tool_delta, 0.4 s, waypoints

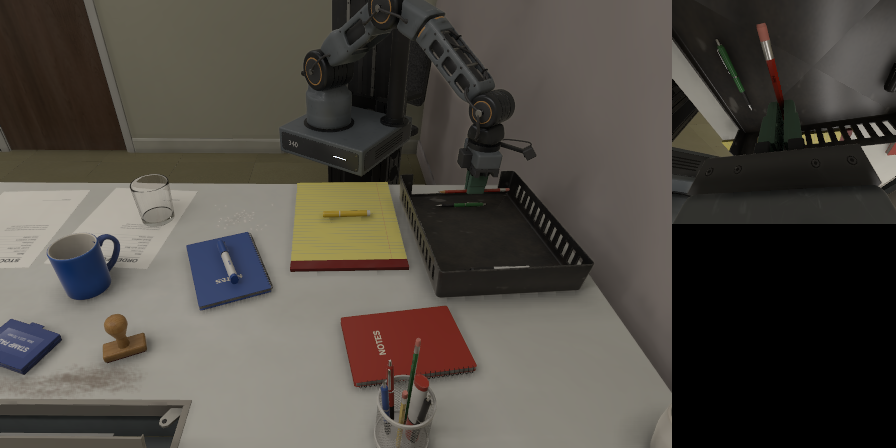R 326 517 895, -1 100 0, 7 0 -100, 6. Camera 629, 0 57 82, 100 0 0

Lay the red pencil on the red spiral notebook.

R407629493473500496494
